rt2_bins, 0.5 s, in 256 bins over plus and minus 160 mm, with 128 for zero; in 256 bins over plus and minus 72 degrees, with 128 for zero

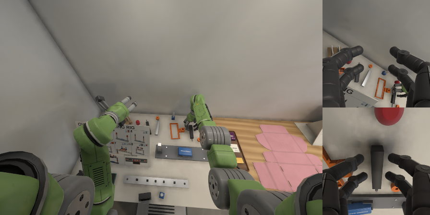R 565 -196 832, -21 -2 -98, 4 -100 1, 40, tips 18 -28 147, 18 28 147, -18 24 147, -18 -25 146. L 456 197 1196, 87 0 -50, 30 -81 51, 44, tips 19 30 146, 18 -30 147, -18 -31 146, -18 31 146. Base. Camera 110 5 1610, 63 4 -77, 7 -100 0

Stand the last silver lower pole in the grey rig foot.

0 113 195 148 128 128 123 162 128 125 127 128 132 128 128 136 128 128 121 128 128 128 128 128 128 128 166 128 128 128 128 128 128 128 128 128 128 128 128 128 128 128
